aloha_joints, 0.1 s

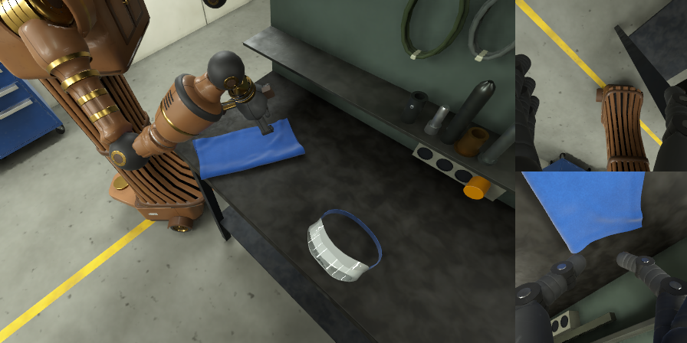R joints 22 32 110 -130 105 101, 569 -317 132, 33 27 -91, -17 96 22, 30, tips 0 -25 145, 23 103 129, 0 23 146, -23 102 130. L joints 53 0 62 0 -115 90, 699 237 113, 0 0 -100, 0 -100 0, 126, tips 0 76 145, 23 -74 147, 0 -74 147, -23 -74 147. Torso joints 835. Camera 592 -869 696, -7 56 -83, 100 2 -7
[0.931, 0.000, 1.080, 0.000, -2.011, 1.571, 1.00, 0.000, 0.076, 0.145, 0.023, -0.074, 0.147, 0.000, -0.074, 0.147, -0.023, -0.074, 0.147, 0.386, 0.561, 1.926, -2.269, 1.840, 1.768, 0.24, 0.000, -0.025, 0.145, 0.023, 0.103, 0.129, 0.000, 0.023, 0.146, -0.023, 0.102, 0.130, 0.835]

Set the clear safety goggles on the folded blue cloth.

[0.929, -0.001, 1.085, -0.002, -2.014, 1.571, 1.00, 0.000, 0.076, 0.145, 0.023, -0.074, 0.147, 0.000, -0.074, 0.147, -0.023, -0.074, 0.147, 0.365, 0.693, 1.916, -2.131, 1.822, 1.568, 0.24, 0.000, -0.025, 0.145, 0.023, 0.103, 0.129, 0.000, 0.023, 0.146, -0.023, 0.103, 0.129, 0.835]
